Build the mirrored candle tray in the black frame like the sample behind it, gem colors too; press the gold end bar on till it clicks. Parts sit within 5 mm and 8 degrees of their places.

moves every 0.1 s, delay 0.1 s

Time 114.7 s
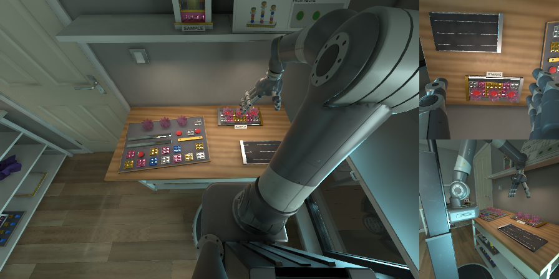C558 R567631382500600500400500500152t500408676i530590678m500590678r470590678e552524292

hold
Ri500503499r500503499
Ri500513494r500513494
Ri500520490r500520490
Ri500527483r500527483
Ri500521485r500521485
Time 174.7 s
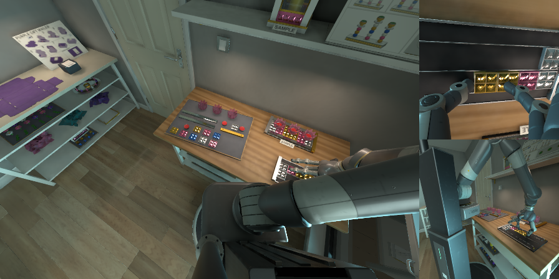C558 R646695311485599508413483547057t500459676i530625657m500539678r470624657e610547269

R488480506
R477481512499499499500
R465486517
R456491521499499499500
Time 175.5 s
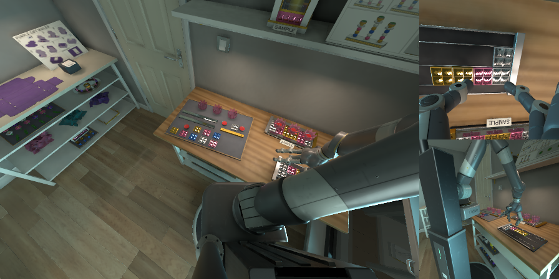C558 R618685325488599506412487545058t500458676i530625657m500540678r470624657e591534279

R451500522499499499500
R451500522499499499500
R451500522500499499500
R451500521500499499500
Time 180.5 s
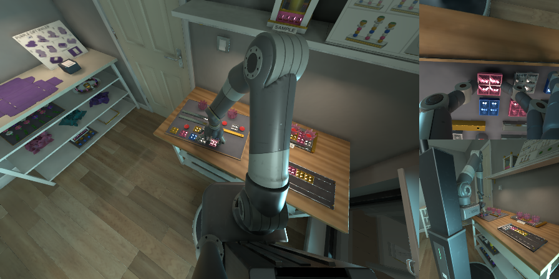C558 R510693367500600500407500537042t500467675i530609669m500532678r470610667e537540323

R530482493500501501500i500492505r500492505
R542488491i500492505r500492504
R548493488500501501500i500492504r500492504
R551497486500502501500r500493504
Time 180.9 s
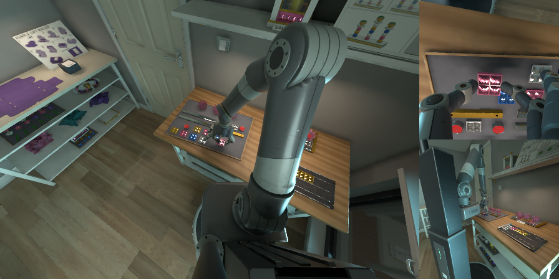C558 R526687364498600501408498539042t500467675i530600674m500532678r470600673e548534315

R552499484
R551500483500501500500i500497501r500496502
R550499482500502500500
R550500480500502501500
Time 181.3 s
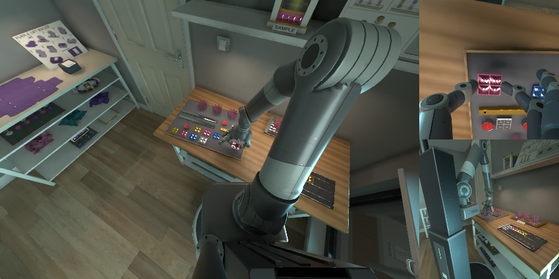C558 R550687356497600501409497541042t500467675i530595676m500532678r470595676e559531307

R549500479
R549500478500501500500
R548500476500502500500
R547500475
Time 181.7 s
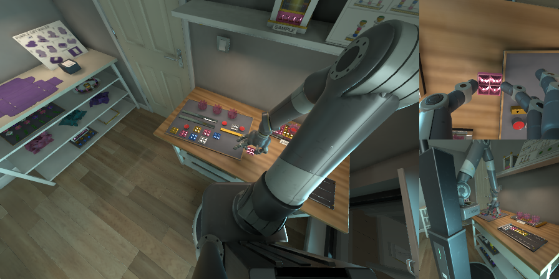C558 R572687346496600502410495543042t500467675i530595676m500532678r470595676e570530299

R547500474500501500500
R546500473500501500500
R545499471500502500500
R545499470500502500500
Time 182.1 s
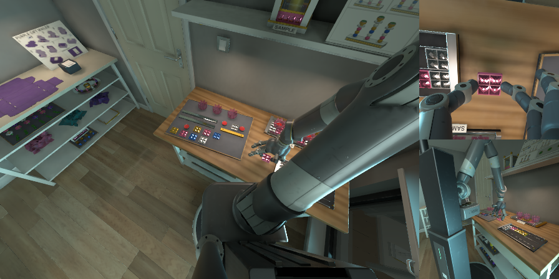C558 R592687334495600503411494544042t500467675i530595676m500532678r470595676e579530289

R544500470500501500500
R543500469500501501500
R542500467500502501500
R541500466
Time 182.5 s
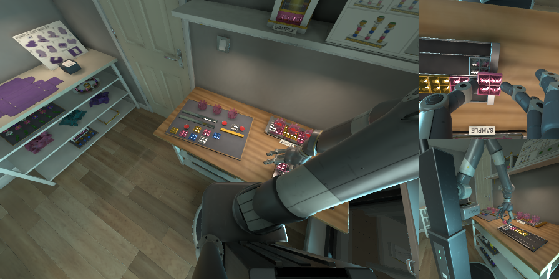C558 R612687320493600503412492546042t500467675i530595676m500532678r470595676e587532279

R537501468500501500500
R531504473500501500500
R522508480
R512511489500501499500
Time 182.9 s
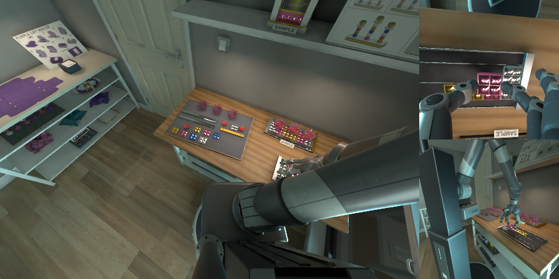C558 R626689308492600504412491547042t500467675i530595676m500532678r470595676e594534272

R504510496
hold
R500500500
hold
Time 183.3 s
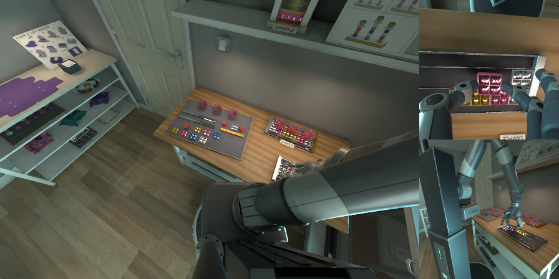C558 R627691307493600504412492548042t500467675i530595676m500532678r470595676e596536272

hold
R500506500
R500511499499499500500
R501511499
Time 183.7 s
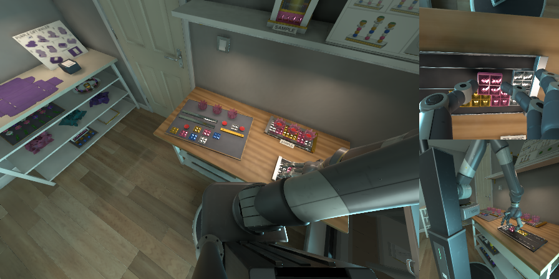C558 R627694307493600503412492547042t500467675i530595676m500532678r470595676e598537273

R501509499
R500506500
R500504500
hold
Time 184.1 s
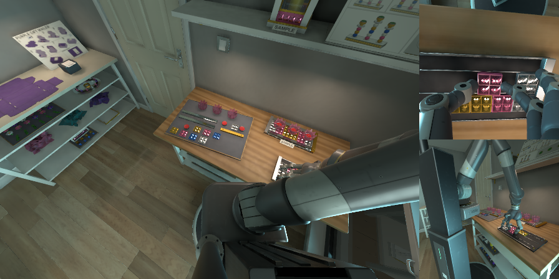C558 R627697307493600503412492547042t500467675i530595676m500532678r470595676e600539274

hold
hold
R500499500501500501500t500509498m500486497
R500499500502500502500t500503499m500495499
R500499500502500503500t500499500m500501500
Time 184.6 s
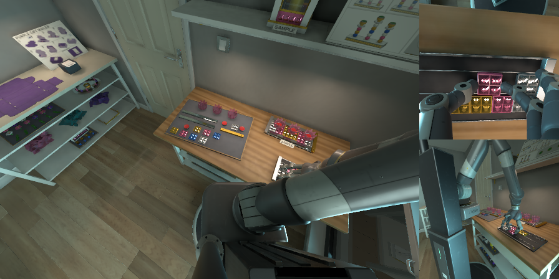C558 R627697307492600504412491547042t500467675i530595676m500533678r470595676e601539273

R500499500502500503500t500498500m500502500
R500498500502500504500t500497500m500503500
R500498500502500505500t500496500m500504500
R496499503t500494500i500514493r500514493
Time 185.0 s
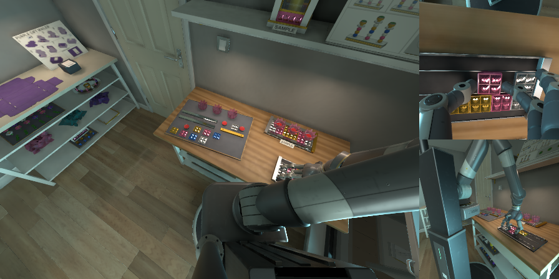C558 R627696307487599507413485547048t500465675i530595676m500536678r470595676e603541268

R490500505i500520489r500517491
R485499508i500520488r500517490
R484500509i500516489r500516489
R487500507i500511491r500513490
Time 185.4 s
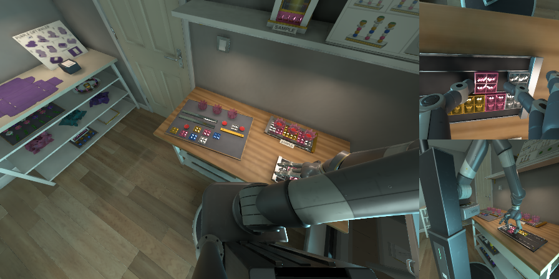C558 R623696309485599508413483546055t500460675i530615665m500538678r470612667e602540270

R491500505i500507494r500509493
R495500503r500505496
hold
Ri500501499
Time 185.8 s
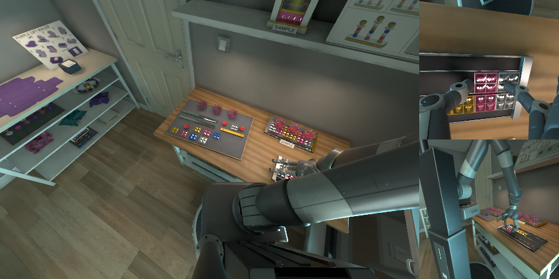C558 R619696311485599508413483546056t500459675i530624658m500538678r470624657e601539271

hold
R500499500t500499500m500501500
R500491500500502500500
R498483502500504500500
R490480508500509500500
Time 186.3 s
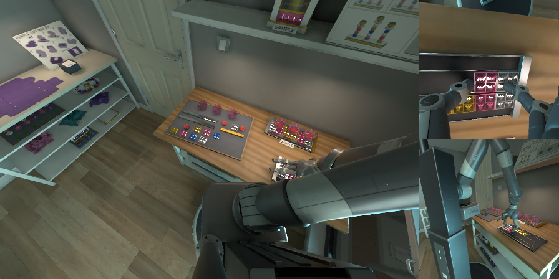C558 R619693311485599508414483548057t500459675i530624657m500539678r470624657e597537270

R483482515500515499500
R474486523499520499500
R467491528499523499500
R465495531499524499500
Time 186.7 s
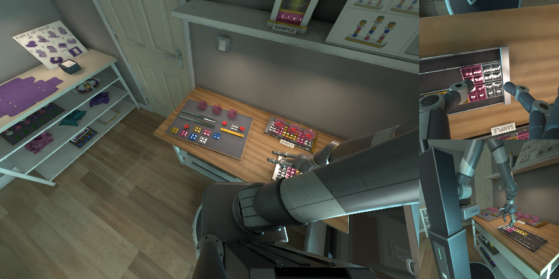C558 R610686319489599510429485569057t500459675i530624657m500539678r470624657e586530276

R465498530499523500500
R466500528500522500500
R468500526500521500500
R468499525499520500500e482498517
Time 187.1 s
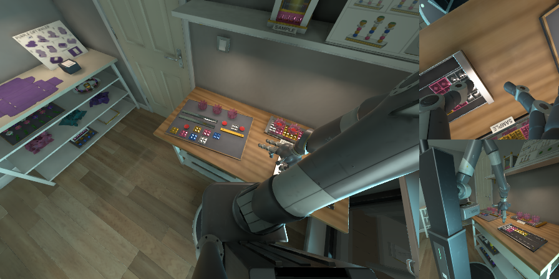C558 R594685332494599512457487589057t500459675i530624657m500539678r470624657e575528287

R468500525499520500500e484499515
R469500524499520500500e484500516
R468500524499520500500e483500517
R468500524500521500500e483501517
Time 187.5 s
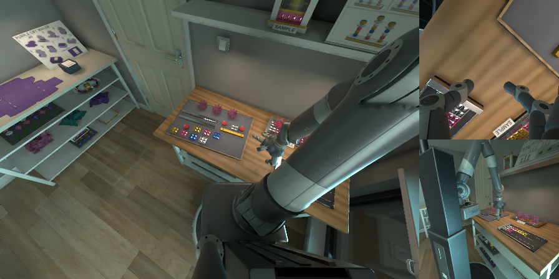C558 R580685343498599511487489598057t500459675i530624657m500539678r470624657e567528294

R468500524500521500500e483502517
R467500524499521500500e483503517
R465500524499522501500e484504517
R464500525499522501500e481504518
